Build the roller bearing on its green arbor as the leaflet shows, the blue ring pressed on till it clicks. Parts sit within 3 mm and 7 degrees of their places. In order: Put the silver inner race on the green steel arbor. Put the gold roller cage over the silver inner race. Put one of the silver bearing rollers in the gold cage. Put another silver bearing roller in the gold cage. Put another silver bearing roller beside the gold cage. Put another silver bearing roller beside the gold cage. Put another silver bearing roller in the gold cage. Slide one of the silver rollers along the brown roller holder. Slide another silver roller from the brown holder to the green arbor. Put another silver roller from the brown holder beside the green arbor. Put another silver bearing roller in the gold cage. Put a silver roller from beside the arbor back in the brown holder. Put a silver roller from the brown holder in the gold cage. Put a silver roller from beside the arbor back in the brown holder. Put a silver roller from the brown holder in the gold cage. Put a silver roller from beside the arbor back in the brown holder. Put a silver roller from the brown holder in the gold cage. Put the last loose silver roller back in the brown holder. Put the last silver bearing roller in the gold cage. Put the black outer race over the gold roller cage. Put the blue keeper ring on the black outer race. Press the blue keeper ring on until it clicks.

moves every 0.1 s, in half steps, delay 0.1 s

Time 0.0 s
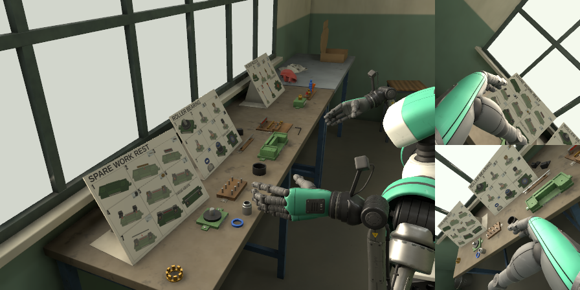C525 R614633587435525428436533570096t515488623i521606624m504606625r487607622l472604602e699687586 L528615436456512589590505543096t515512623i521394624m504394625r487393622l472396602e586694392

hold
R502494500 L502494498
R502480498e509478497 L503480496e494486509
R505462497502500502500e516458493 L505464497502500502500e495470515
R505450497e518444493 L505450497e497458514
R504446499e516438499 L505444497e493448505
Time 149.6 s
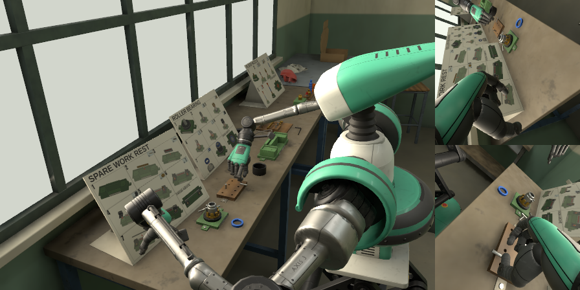C525 R516687566497600495457494410008t518531606i518563608m506544574r490540566l479539560e602614579 L448661444460591513457495410039t515490625i515417626m506456574r490460566l478461559e508626354

R497526504
R497524504
R498522502
R498516500
hold
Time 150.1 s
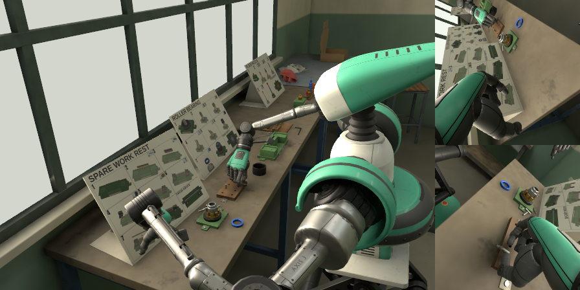C525 R515693566497600495457494410008t518531606i518563608m506544574r490540566l479539560e600617578 L448661444460591513457495410039t515490625i515417626m506456574r490460566l478461559e508626354

hold
hold
hold
R500500500
R500502500
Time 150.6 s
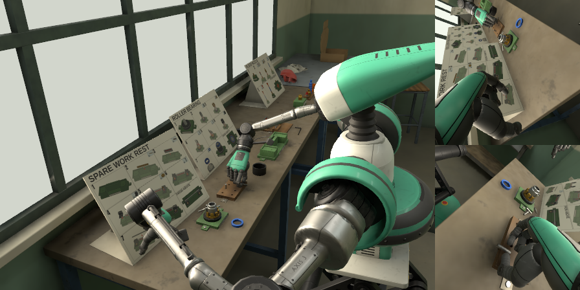C525 R515694566497600495457495410008t518531606i518563608m506544574r490540566l479539560e600617578 L448661444460591513457495410039t515490625i515417626m506456574r490460566l478461559e508626354

hold
R500502500
R500502500
hold
R500502500
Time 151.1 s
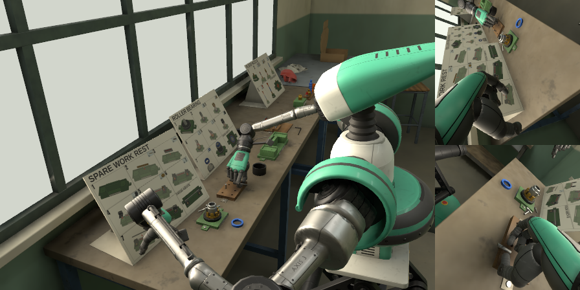C525 R515694566497600495457495410008t518531606i518563608m506544574r490540566l479539560e600617578 L448661444460591513457495410039t515490625i515417626m506456574r490460566l478461559e508626354

hold
hold
Rt500505500i500495500
hold
Ri501495500
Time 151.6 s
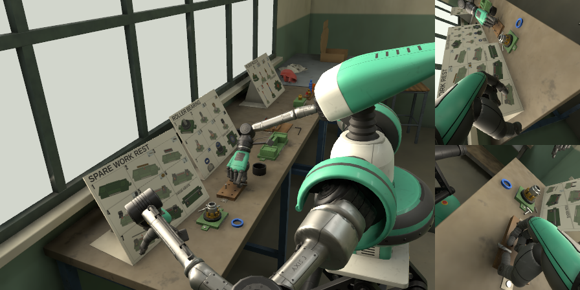C525 R515694566497600495457495410002t518534606i518559608m506544574r490540566l479539560e599617578 L448661444460591513457495410039t515490625i515417626m506456574r490460566l478461559e508626354

Ri501495500
R502502500i501495500
Rt500501501i500495500
Rt500502500i499500500
Rt500500499i500499499r500500499
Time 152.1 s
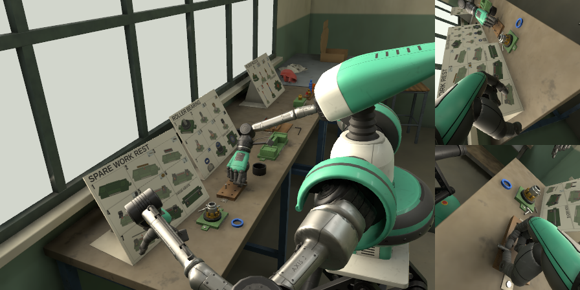C525 R515694566497600495457495410000t517536606i519554608m506544574r490540566l479539560e600617578 L448661444460591514457495410039t515490625i515417626m506456574r490460566l478461559e508626354

R500504500t501502498i501497498m500500497r500500497l500500498
hold
Ri500496499m500500497r500500497l501500497
Ri500497499m500500497r500500497
Rt500503499m500500497r500500497l501501497
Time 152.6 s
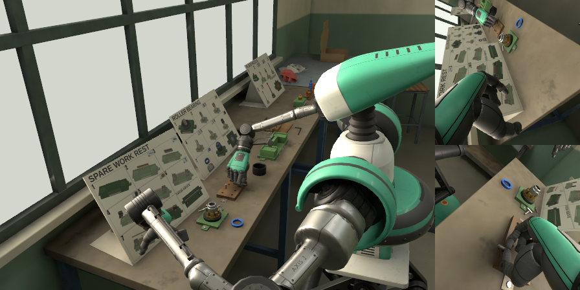C525 R515695566497600495457494410000t518536605i519553607m506544570r490540562l479539557e599617578 L448661444460591514457495410039t515490625i515417626m506456574r490460566l478461559e508626354

Rm500500497r500500497
hold
Rm500500497r500501498l500501498
hold
hold
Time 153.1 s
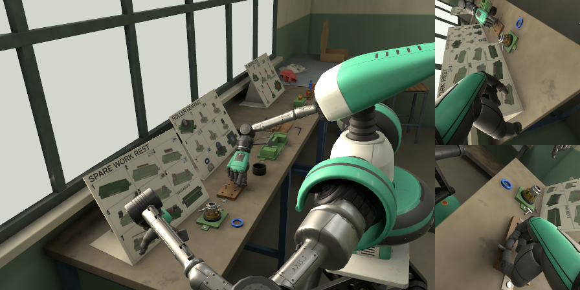C525 R515695566497600495457494410000t518536605i519553607m506544566r490541559l479540553e599617578 L448661444460591513457495410039t515490625i515417626m506456574r490460566l478461559e508626354

Rm500501498r500501498l500501499
Rt500502499m500501499r500501499
Rt500501500i500499500m500500501
Rt500499500i500501500m500499501r500499501l500499501
Rt500498500i500502500
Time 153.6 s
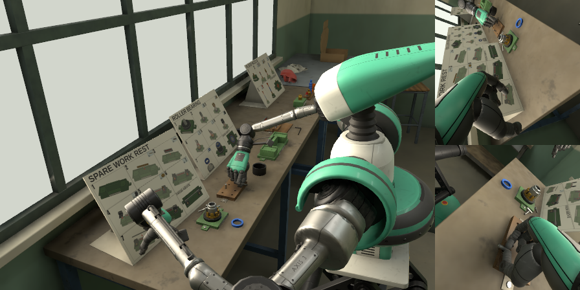C525 R515695566497600495457494410000t518536605i519553607m506544565r490542558l479541552e599617578 L448661444460591513457495410039t515490625i515417626m506456574r490460566l478461559e508626354

Rt500498500i500502500
Rt500497501i499503500
Rt500494502i499508500m500500502r500500501l501500501
Rt500492503i499510501m500500505r500500502l500500503
Rt500492503i499506501r500498503l500500503
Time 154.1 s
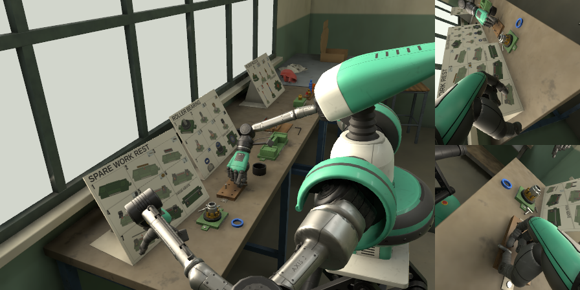C525 R515695566497600495457495410004t518533605i518560607m506544567r491540559l479540554e599617578 L448661444460591513457495410039t515490625i515417626m506456574r490460566l478461559e508626354

Rt500493502m500500505r500498503l500500503
R502500502i500499500m500500504r500500502
R502490502t500495502i500499500m500500502r500500502l500500502
R502476502t500496501m500500502
R500464500t500501500r500500502
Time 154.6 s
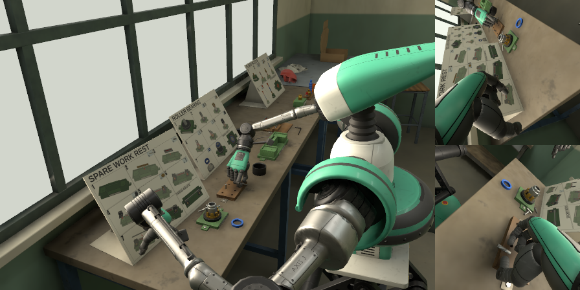C525 R515692566497600495456495410014t518525607i518563608m506543573r491539564l478540558e600617578 L448661444460591513457495410039t515490625i515417626m506456574r490460566l478461559e508626354

R500464498t500505499r499501502l501499501
R500478500t500506500
Rt500504500r500501501l500499501
hold
hold
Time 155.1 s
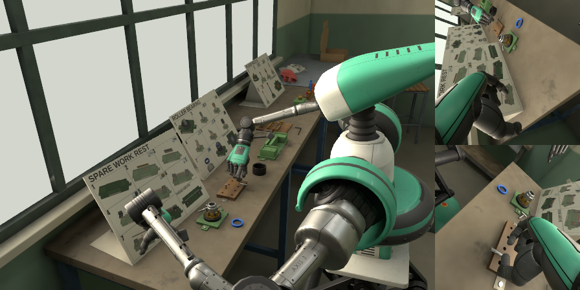C525 R515688566497600495456494410008t518531607i518563608m506543574r490540566l478539559e601615579 L448661444460591513457495410039t515490625i515417626m506456574r490460566l478461559e508626354

hold
Rt500497504i499504506
Rt500486513i497517515
Rt500471517i497532516
Rt499467512i499535508
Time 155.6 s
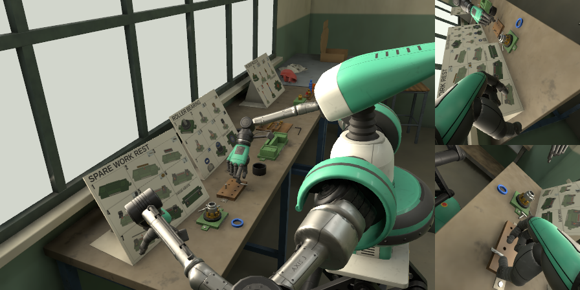C525 R515688566497600495457494410033t518516620i514583624m506543574r490540566l478539560e601615579 L448661444460591513457495410039t515490625i515417626m506456574r490460566l478461559e508626354

Rt499472503
Rt498485498i501509498
hold
Ri500501500
hold
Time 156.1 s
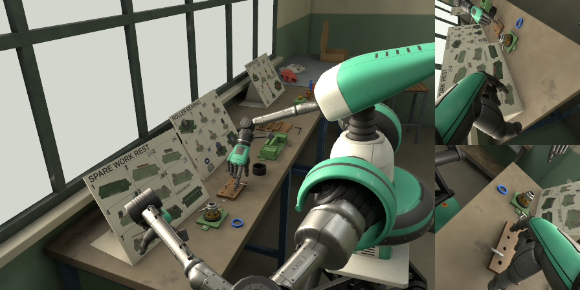C525 R515688566497600495457494410071t516488623i515605623m506543574r490540566l478539560e601615579 L448661444460591513457495410039t515490625i515417626m506456574r490460566l478461559e508626354

hold
hold
R500498498496510497500t499507501i500497501
R502498498494524497500t500513502i500492502
R504498501489544496500t500515501i500489501
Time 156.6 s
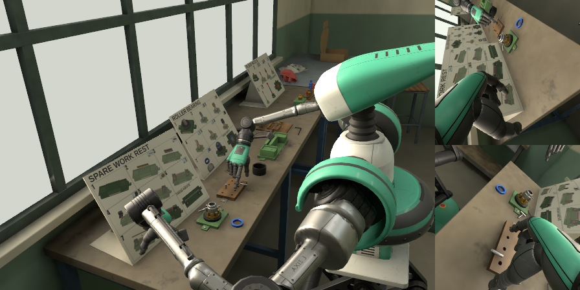C525 R515687566498600493449493414063t515495624i515602625m506543574r490540566l478539560e603616579 L448661444460591513457495410039t515490625i515417626m506456574r490460566l478461559e508626354

R504498501485562495500t500512500i500487500
R504498499481574492500t500510500i500489500
R506498499479578492500t500511500i500488500e564490495
R508498499479580492500t500513500i500487500
R506496499481580492500t500511500i500488500
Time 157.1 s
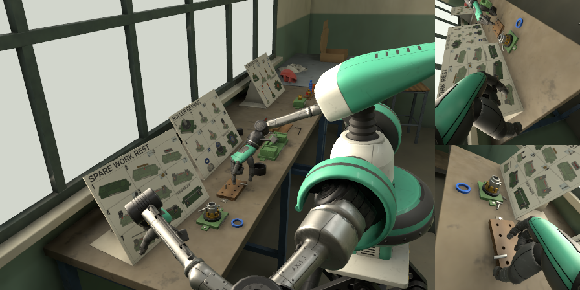C525 R516687566496598480410487457036t515512625i515583625m506543574r490540566l478539560e615615578 L448661444460591513457495410039t515490625i515417626m506456574r490460566l478461559e508626354

R507498497481574492500t500509500i500488500
R506498499483566495500t500508500i500488500
R506498499484562497500t500509500i500489500
R506498499486558499500t500504500i500495500
R506498499488556500500t500505500i500497500
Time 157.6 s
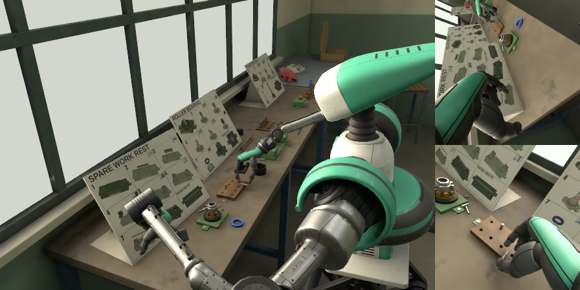C525 R518686565482594469404490525011t515528625i515564626m506543574r490540566l478539560e629616575 L448661444460591513457495410039t515490625i515417626m506456574r490460566l478461559e508626354

R506498499489556502500t500503499i500496499m500500499
R504496499491556506500t500502500i500499500m499500500
R506498499492556509500t500501500
R506498499492558511500
R507498497491566515500
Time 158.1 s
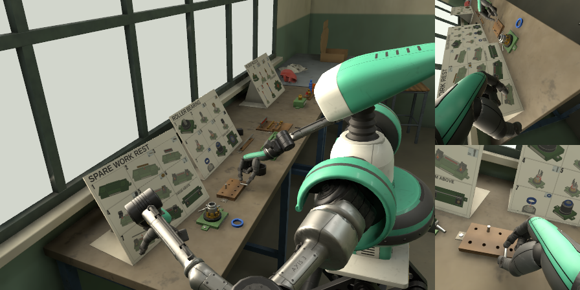C525 R519686564463589475428490569008t515530625i516563626m506543574r490540566l478539560e634617573 L448661444460591513457495410039t515490625i515417626m506456574r490460566l478461559e508626354

R507496495492572519500m501500500
R507494495494578521500
R507496493494580523500
R508498491494580521500
R506498491494576519500
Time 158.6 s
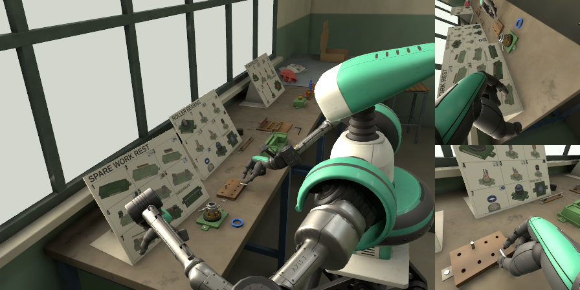C525 R520685564438579504490488599008t515531625i515563626m507543574r490540566l478539560e619618577 L448661444460591513457494410039t515490625i515417626m506456574r490460566l478461559e508626354

R503500492495562515500
R503502494498548512500e429530499
R501500496499540508500e454548494
R503500496497536508500e474564487
R503500496497532508500e487572483
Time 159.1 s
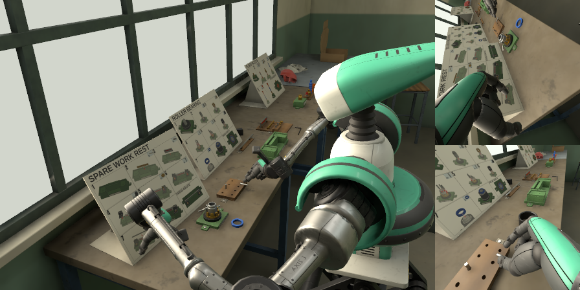C525 R521684563437572529535493593008t515531625i515563626m507543574r490540566l478539560e603629577 L448661444460591513457494410039t515490625i515417626m506456574r490460566l478461559e508626354

R500500498499522506500e495554485
R500502500500510502500
R500504500
R501514496
R499520496e499518494
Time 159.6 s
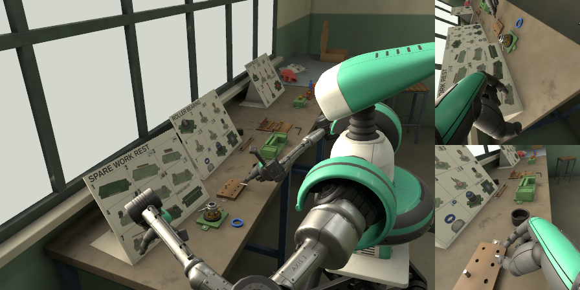C525 R521685563439571535545495589008t515531625i515563626m507543574r490540566l478539560e602636575 L448661444460591513457495410039t515490625i515417626m506456574r490460566l478461559e508626354

R497520495e499522494
R499516496e499516494
hold
hold
hold
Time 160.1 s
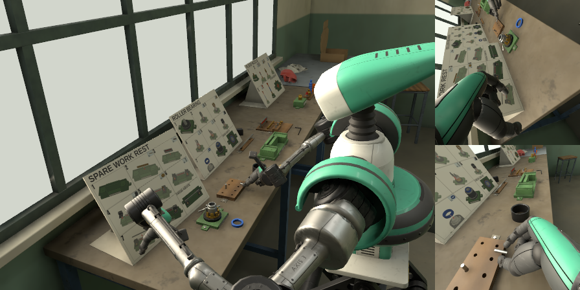C525 R521689562438571535545495589008t515531625i515563626m507543574r490540566l478539560e602639574 L448661444460591513457495410039t515490625i515417626m506456574r490460566l478461559e508626354

hold
hold
R503504505
R505510507
R505516507e511510498
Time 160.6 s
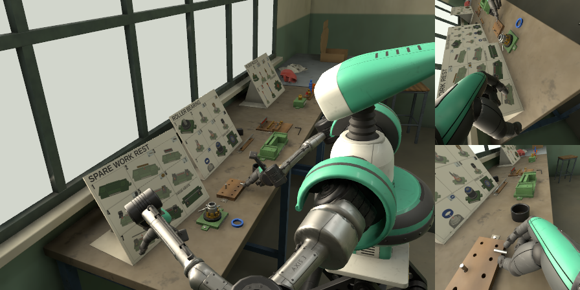C525 R521690563438571535545495589008t515531625i515563626m507543574r490540566l478539560e603639574 L448661444460591513457495410039t515490625i515417626m506456574r490460566l478461559e508626354

R503516505e509514496
R502510502
hold
hold
Rt499504500i500497500
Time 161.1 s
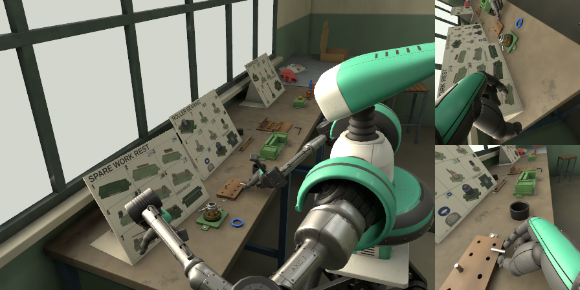C525 R521692563439571535545495589008t515531625i515563626m507543574r490540566l478539560e604641573 L448661444460591513457495410039t515490625i515417626m506456574r490460566l478461559e508626354

Rt499506500i500495500
Rt500506500i501494500
Rt500506500i501494500
Rt500505500i501494500
Rt500501499i500497499
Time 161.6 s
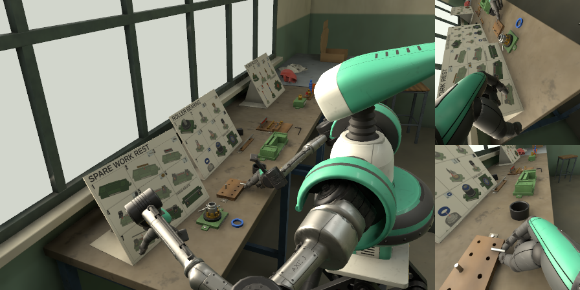C525 R521692563439571535545495589000t515537625i516557626m507543574r490540566l478539560e604641573 L448661444460591513457495410039t515490625i515417626m506456574r490460566l478461559e508626354

Rt501505498i501495498m500500498r500500499l501500499
Rm500500497r500500497l501500498
Rt501507498i501495498m500500497l501500497
Rm500500497r500500497
hold
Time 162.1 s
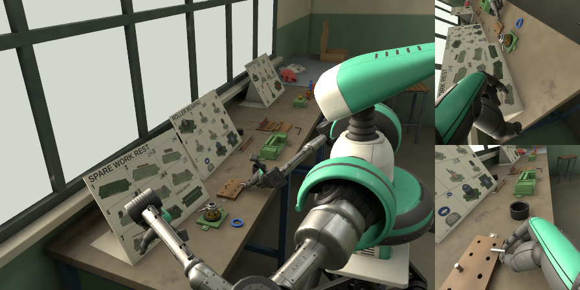C525 R521692563439571535545495589000t515538624i516556625m507544571r490540563l479539557e604641573 L448661444460591513457495410039t515490625i515417626m506456574r490460566l478461559e508626354

Rt500505499m500500498r500501498l500501499
hold
hold
Ri500497500l500500499
R500498498
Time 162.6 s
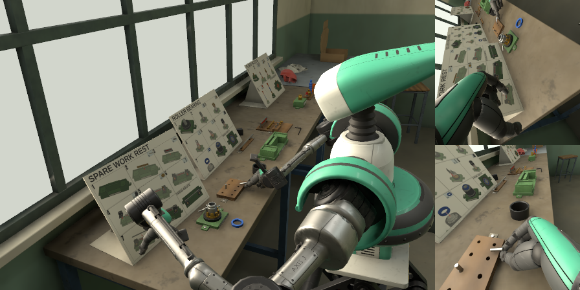C525 R521692563439571535545495589000t515541624i517553625m507544569r491541561l479540555e604641573 L448661444460591513457495410039t515490625i515417626m506456574r490460566l478461559e508626354

R500496498t500502501i500499501m499500506r500499505l500499504e505506497
R500494500t500502500i500499500m499500505e507510495
R500494500t501505498i501495498m500500501r499500501l500500501e507508497
Rt501506498m500500497l500501498
Rr500500497
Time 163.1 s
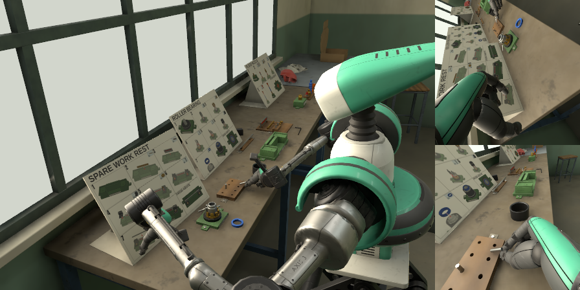C525 R521691563439571535545495589000t515543624i517550625m506543572r490540564l479539558e605643573 L448661444460591513457495410039t515490625i515417626m506456574r490460566l478461559e508626354

Rm500500497r500501498l500500498
Rr500501498
hold
R500502500
Rr500500499l501501499e505508497
